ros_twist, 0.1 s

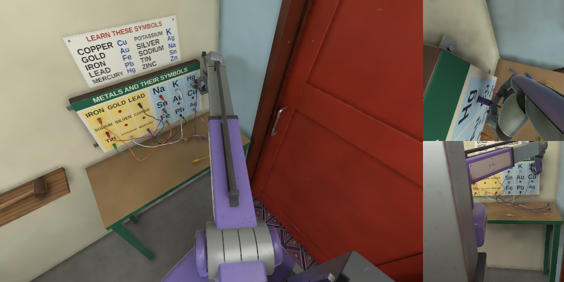R 735 -441 271, 60 58 -55, -8 -64 -77, 0, tips 17 39 103, 20 53 102, 6 33 80, -8 30 73, -17 31 64. Base. Camera 12 115 855, 48 -46 -74, -69 -72 0

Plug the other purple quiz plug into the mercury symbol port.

twist: {linear: {x: 0.015, y: 0.000, z: -0.002}, angular: {x: 0.00, y: 0.00, z: 0.00}}
gripper: {position: 0.000}
thumb: {thumb_x: 0.000, thumb_y: 0.000, thumb_z: 0.000}
index: {index_x: 0.000, index_y: 0.000, index_z: 0.000}
middle: {middle_x: 0.000, middle_y: -0.005, middle_z: -0.013}
ring: {ring_x: 0.001, ring_y: -0.004, ring_z: -0.012}
little: {little_x: 0.003, little_y: 0.001, little_z: -0.018}
cmd_vel: {linear: {x: 0.000, y: 0.000}, angular: {z: 0.00}}
